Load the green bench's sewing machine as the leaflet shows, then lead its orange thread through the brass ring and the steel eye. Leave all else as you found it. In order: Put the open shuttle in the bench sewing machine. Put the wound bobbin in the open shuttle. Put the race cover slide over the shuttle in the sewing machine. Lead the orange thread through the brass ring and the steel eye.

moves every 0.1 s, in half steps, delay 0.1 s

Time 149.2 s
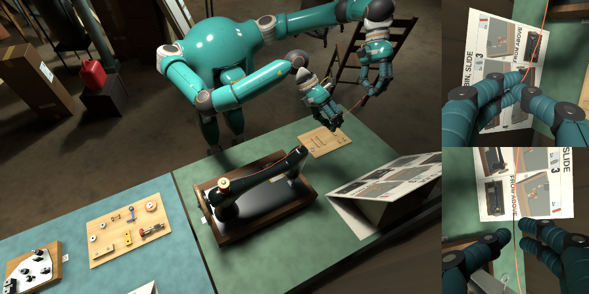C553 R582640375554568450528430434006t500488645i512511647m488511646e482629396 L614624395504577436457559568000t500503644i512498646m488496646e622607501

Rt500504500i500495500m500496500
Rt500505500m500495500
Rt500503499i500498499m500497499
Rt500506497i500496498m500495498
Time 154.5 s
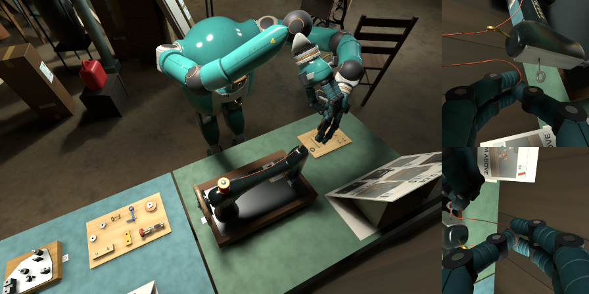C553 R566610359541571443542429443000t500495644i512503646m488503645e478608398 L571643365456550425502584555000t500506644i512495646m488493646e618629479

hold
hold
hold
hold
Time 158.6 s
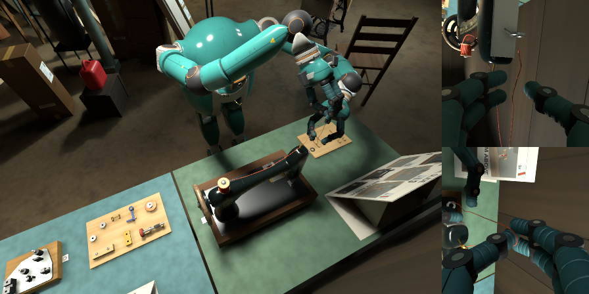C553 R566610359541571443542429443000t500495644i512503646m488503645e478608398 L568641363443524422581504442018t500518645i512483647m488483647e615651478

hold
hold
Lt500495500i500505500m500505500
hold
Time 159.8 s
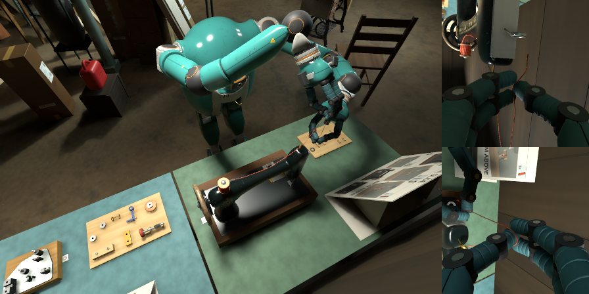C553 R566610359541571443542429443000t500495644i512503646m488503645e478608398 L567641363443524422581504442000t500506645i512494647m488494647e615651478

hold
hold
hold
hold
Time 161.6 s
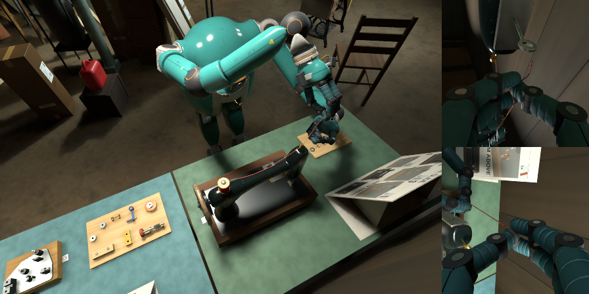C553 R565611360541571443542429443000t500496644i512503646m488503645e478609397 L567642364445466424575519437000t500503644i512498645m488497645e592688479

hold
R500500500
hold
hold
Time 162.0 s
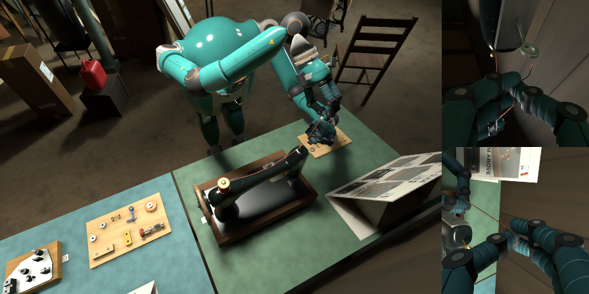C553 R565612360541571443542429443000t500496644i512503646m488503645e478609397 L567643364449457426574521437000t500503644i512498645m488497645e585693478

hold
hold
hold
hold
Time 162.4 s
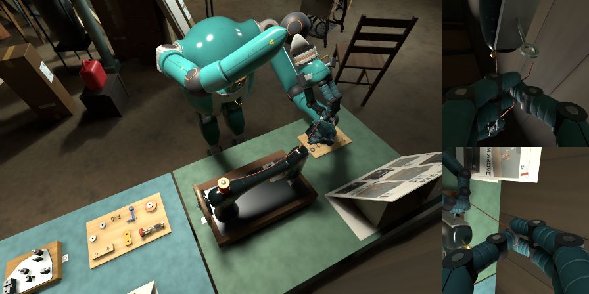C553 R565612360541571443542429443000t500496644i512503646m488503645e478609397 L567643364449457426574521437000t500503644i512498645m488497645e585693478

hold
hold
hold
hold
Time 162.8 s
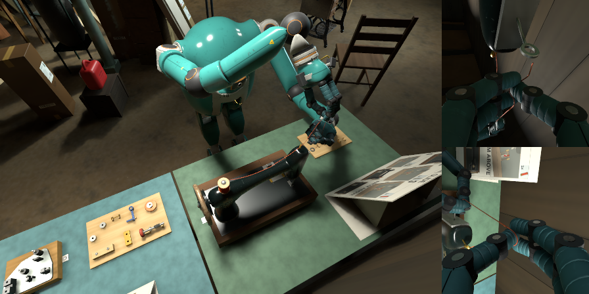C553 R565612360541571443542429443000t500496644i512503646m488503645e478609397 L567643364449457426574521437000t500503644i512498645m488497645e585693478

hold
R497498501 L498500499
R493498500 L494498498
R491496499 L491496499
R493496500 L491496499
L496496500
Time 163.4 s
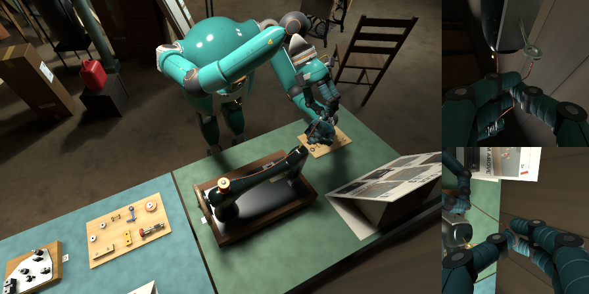C553 R564611360541571443542429443000t500496644i512503646m488503645e477609396 L566642364449457426574521437000t500503644i512498645m488497645e585693477

R497500501 L497498501
hold
hold
hold
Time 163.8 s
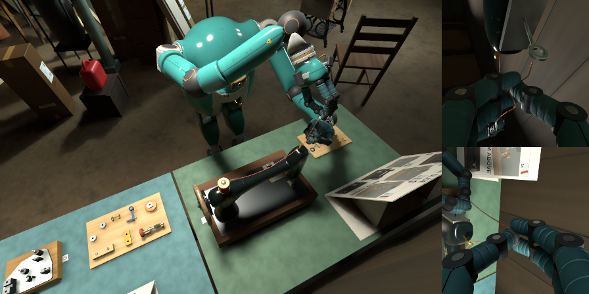C553 R563611360542571443542429443000t500496644i512503646m488503645e476609396 L565642364449457426574521437000t500503644i512498645m488497645e585693477

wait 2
R501502498 L503502499
R503504499 L503504499
R502508501 L500506500
R502508501 L502510501
R500510500 L502512501
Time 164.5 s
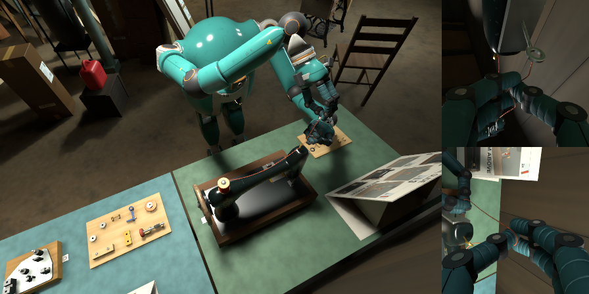C553 R564612361542571443542429443000t500496644i512503646m488503645e476610396 L565643364449457426574521437000t500503644i512498645m488497645e585693477

R501512503 L501510503
R501512503e493502496 L498510503
R501510503 L498510503
R498508503 L500510504
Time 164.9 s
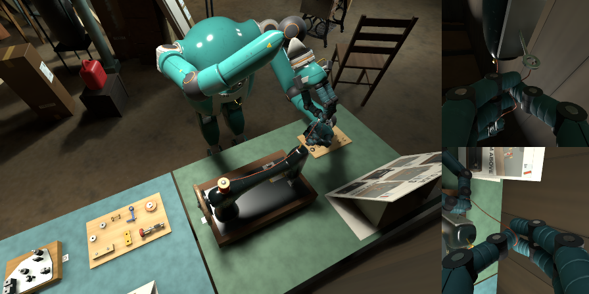C553 R564614361541571443542429443000t500496644i512503646m488503645e476611395 L566645364449457426574521437000t500503644i512498645m488497645e584694478

R498510503 L501510503
R499512502 L499512502e482508498
R500512500 L500514500
R500510500 L498512499
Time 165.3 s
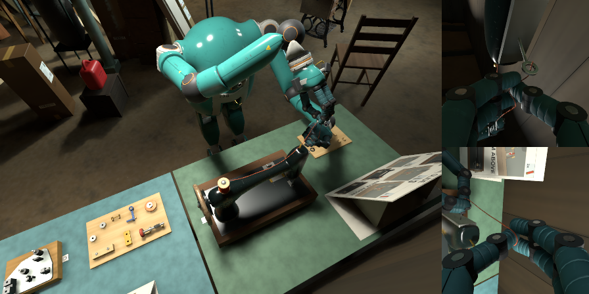C553 R563616361541571443542429443000t500496644i512503646m488503645e475612394 L565647365449457426574521436000t500503644i512498645m488497645e582696479

R500508500 L500508500
R500504500 L500504500
hold
hold
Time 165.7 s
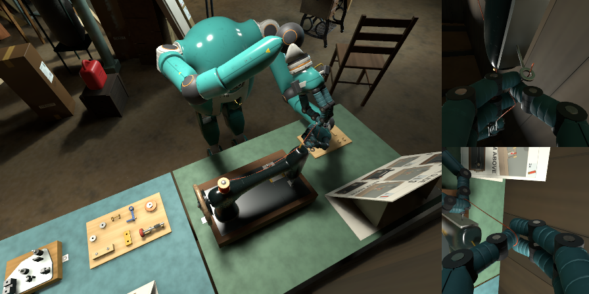C553 R563618361542571443542429443000t500496644i512503646m488503645e474613394 L565649365449457426574521437000t500503644i512498645m488497645e580697479

hold
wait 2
R500502500
Lt500498499i500500499m500501499
R500504500 Lt500506501i500494501m500495501
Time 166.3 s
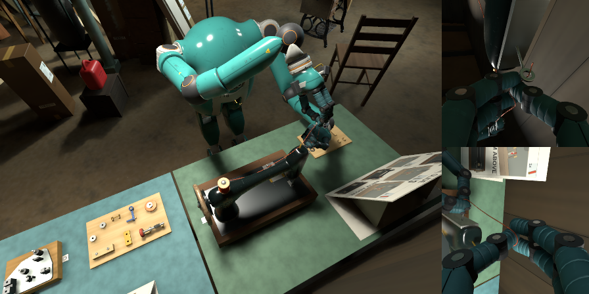C553 R563618361542571443542429443000t500496644i512503646m488503645e474613394 L565649365449457426574521436000t500503644i512498645m488497645e580697479

R500506500 Lt500512502i500489502m500489501
R500506500 Lt500513502i500488502m500489501
R500506500 Li500492501
R500506500
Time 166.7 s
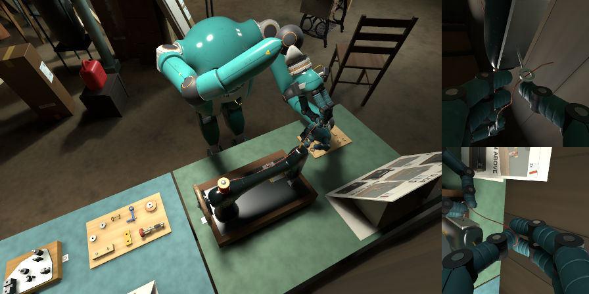C553 R563619361542571443542429443000t500496644i512503646m488503645e474614394 L565649365449457426574521436010t500514645i512487647m488487646e580697479

R500508500 Lt500501500
R500512500 L504500505
R500518500 L509498513
R500522500 L515498521
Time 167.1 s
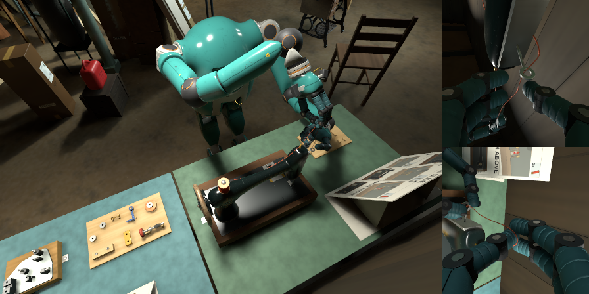C553 R563622361542571443542429443000t500496644i512503646m488503645e474615393 L566649366449457426574521436014t500516646i512485647m488485647e580697479

R500526500 L519498526
R500532500 L523500534
R500536500 L526502541
R502538501 L530506546
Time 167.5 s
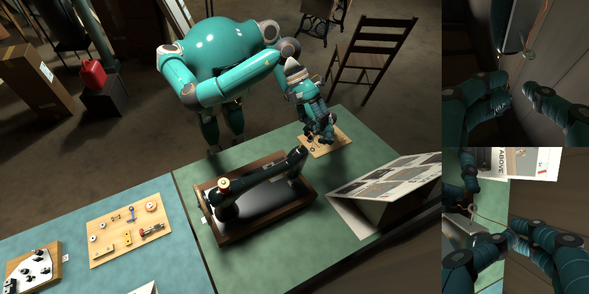C553 R563628362542571443542429443000t500496644i512503646m488503645e473619392 L570649372449457425574522437014t500516646i512485647m488485647e583698484

R504542505 L532506547
R508542510 L527504539
R508542510 L520504527
R508540510 L510502514
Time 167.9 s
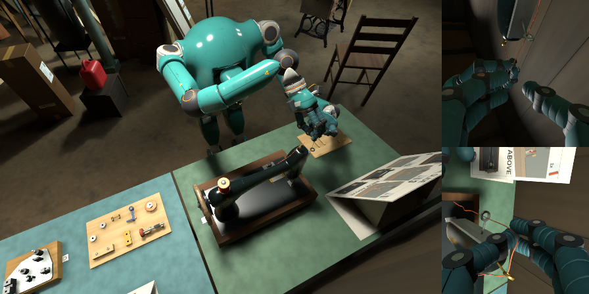C553 R565637363542571443542429443000t500496644i512503646m488503645e472625391 L577650381449457425574522437014t500516646i512485647m488485647e585700492

R508540510 L502502504
R507532507
R506524506 Le504498500
R502512504
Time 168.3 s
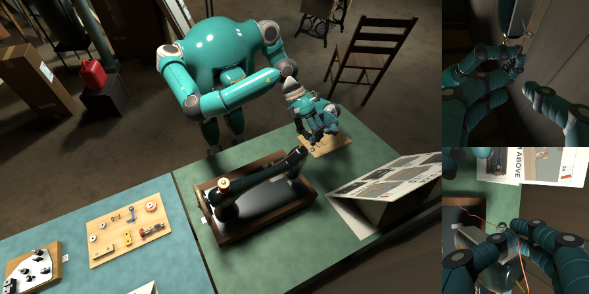C553 R566645365542571443542430443000t500496644i512503646m488503645e473630391 L577650382449457426574522436014t500516646i512485647m488485647e586701493

hold
hold
hold
hold
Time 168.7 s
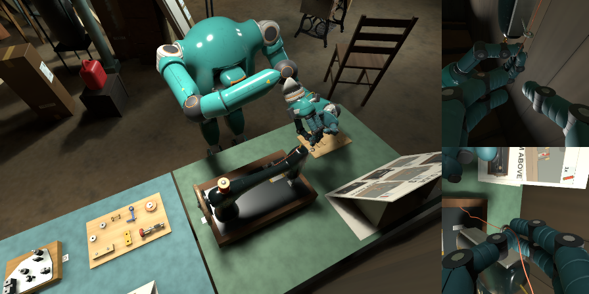C553 R566646365542571443542429443000t500496644i512503646m488503645e473631391 L577650382449457426574521436014t500516646i512485647m488485647e586701494

hold
hold
hold
hold
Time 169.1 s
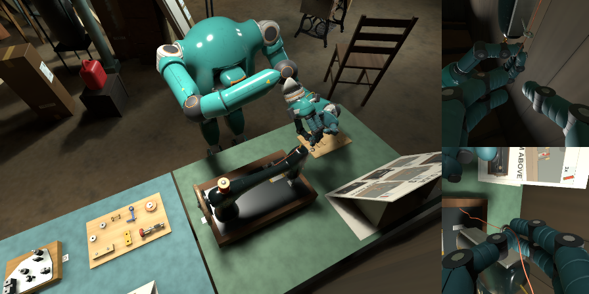C553 R566646365542571443542430443000t500496644i512503646m488503645e473631391 L577650382449457426574522436014t500516646i512485647m488485647e586701494

hold
hold
hold
Ri500496498m500496498
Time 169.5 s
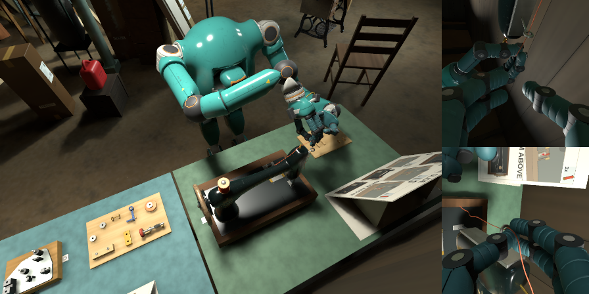C553 R566646365542571443542430443000t500496644i512503646m488503645e473631391 L577650382449457426574522436014t500516646i512485647m488485647e586701494

Rt500500499i500502499m500502499
Rt500490501i500511501m500511501
Rt500484501i500516501m500516501
Ri500515501
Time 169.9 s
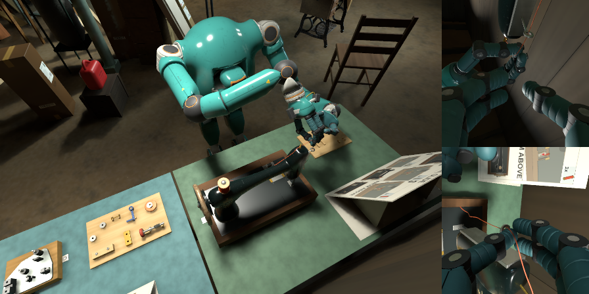C553 R566646365542571443542430443000t500491644i512508646m488509646e473631391 L577650382449457426574522436014t500516646i512485647m488485647e586701494

Rt500491501
Ri500504500
hold
hold
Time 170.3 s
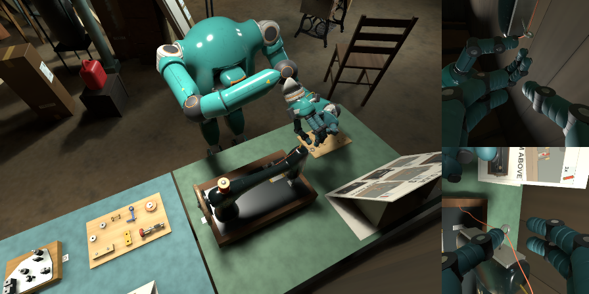C553 R566646365542571443542430443023t500479645i512520646m488519646e473631391 L577650382449457426574522436014t500516646i512485647m488485647e586701494

hold
hold
hold
hold
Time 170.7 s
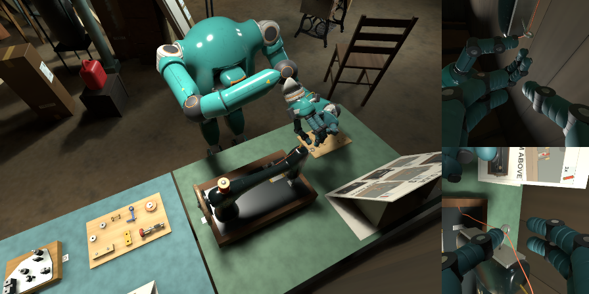C553 R566646365542571443542430443023t500479646i512520646m488520646e473631391 L577650382449457426574522436014t500516646i512485647m488485647e586701494

hold
R499500502
R498500506
R496500509 L501500503
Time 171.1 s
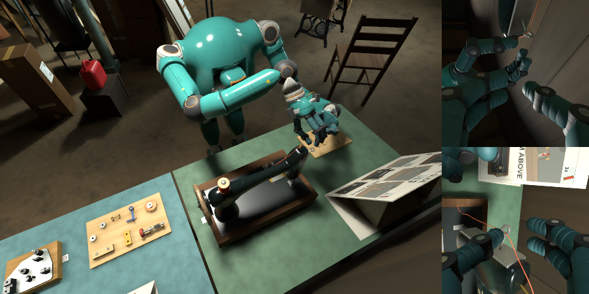C553 R566646365542571443542430443023t500479646i512520646m488520646e473631391 L577650382449457426574522436014t500516646i512485647m488485647e586701494

R491502518 L499498509
R485504531e489500495 L501498517
R481506537 L503496525
R478504541 L503496533
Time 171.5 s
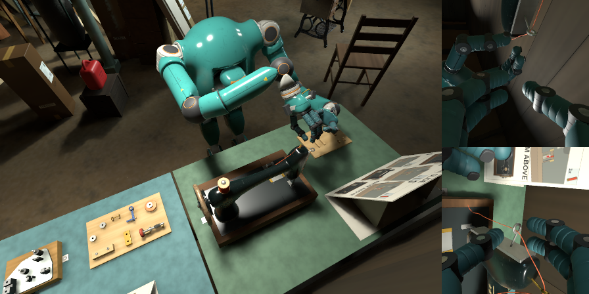C553 R564646371542571443542429443023t500479646i512520646m488520646e471631391 L577650385449457426574522437014t500516646i512485647m488485647e586701495

R470498547 L501494536
R460488551 L501494536
R450476551e479482491 L501494536e506504532
R443468551e467452488 L502496534e506504532
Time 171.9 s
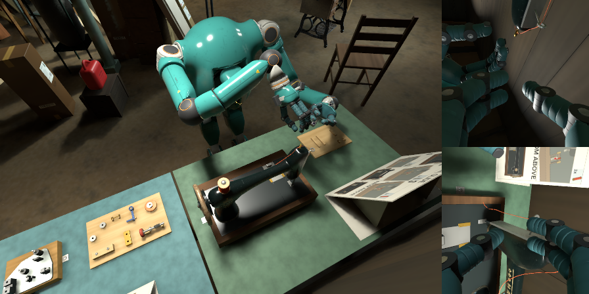C553 R556645381542571443541429443023t500479646i512520646m488520646e468632389 L578649393449457425574522437014t500516646i512485647m488485647e587703502

R441462550e459424490 L502496534e504504531
R443464549e457416496 L500496533e502504530
R454472539e464428501 L500496526e499502523
R468480527e473448504 L500496519e499502516
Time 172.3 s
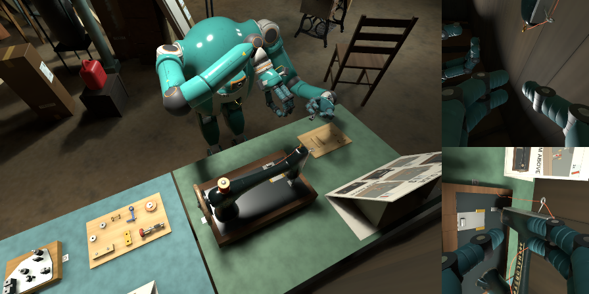C553 R544638392542570443541429443024t500479646i512520646m488520646e459619387 L578648400449457425574522437014t500516646i512485647m488485647e588703509

R484490514e488472504 L502500508e500500507
hold
L500500500
hold
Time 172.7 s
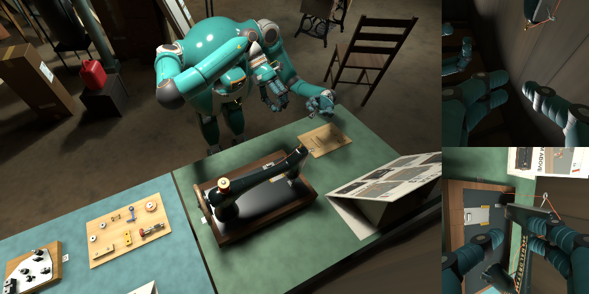C553 R540636395542571443542430442024t500479646i512520646m488520646e456612388 L578648402449457425574522437014t500516646i512485647m488485647e588703511

hold
hold
hold
hold
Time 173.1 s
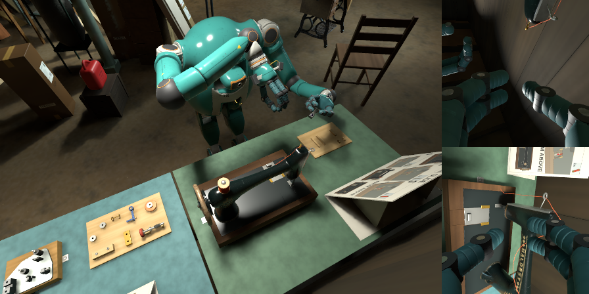C553 R541636395542571444542430442024t500479646i512520646m488520646e456612388 L578648402449457426574522436014t500516646i512485647m488485647e588703511

hold
hold
hold
hold
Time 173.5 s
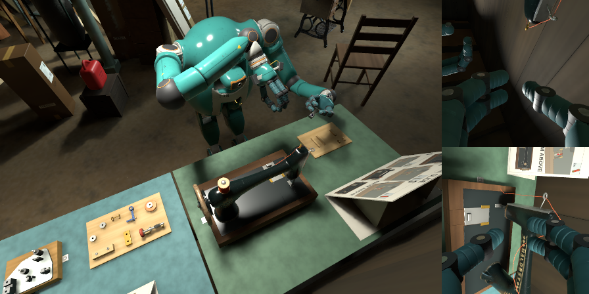C553 R541636395542571444542430442024t500479646i512520646m488520646e456612388 L578648402449457426574522436014t500516646i512485647m488485647e588703511

done
